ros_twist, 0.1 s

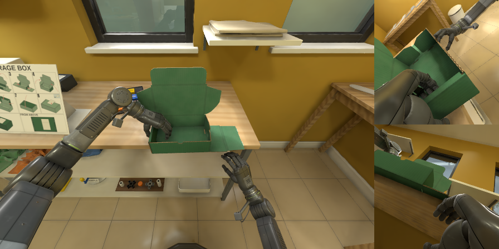R 491 -170 717, 84 49 -24, 21 12 97, 51, tips 15 14 124, 21 80 125, 4 80 125, -13 80 122, -27 82 109. L 558 126 816, 1 -4 -100, 1 100 -4, 54, tips 15 -14 125, 21 -82 125, 4 -83 126, -13 -81 122, -27 -82 110. Base. Head 0 35. Camera 155 -1 1277, 72 0 -69, 0 -100 0

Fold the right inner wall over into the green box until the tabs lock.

right_twist: {linear: {x: -0.003, y: -0.027, z: 0.104}, angular: {x: -0.14, y: 0.24, z: 0.15}}
right_gripper: {position: 0.051}
right_thumb: {thumb_x: 0.000, thumb_y: 0.000, thumb_z: 0.000}
right_index: {index_x: 0.000, index_y: 0.000, index_z: 0.000}
right_middle: {middle_x: 0.000, middle_y: 0.000, middle_z: 0.000}
right_ring: {ring_x: 0.000, ring_y: 0.000, ring_z: 0.000}
right_little: {little_x: 0.000, little_y: 0.000, little_z: 0.000}
left_twist: {linear: {x: 0.000, y: 0.000, z: 0.000}, angular: {x: 0.00, y: 0.00, z: 0.00}}
left_gripper: {position: 0.038}
left_thumb: {thumb_x: 0.000, thumb_y: 0.000, thumb_z: 0.000}
left_index: {index_x: 0.000, index_y: 0.000, index_z: 0.000}
left_middle: {middle_x: 0.000, middle_y: 0.000, middle_z: 0.000}
left_ring: {ring_x: 0.000, ring_y: 0.000, ring_z: 0.000}
left_little: {little_x: 0.000, little_y: 0.000, little_z: 0.000}
cmd_vel: {linear: {x: 0.000, y: 0.000}, angular: {z: 0.00}}
head: {pan: 0.00, tilt: 0.00}
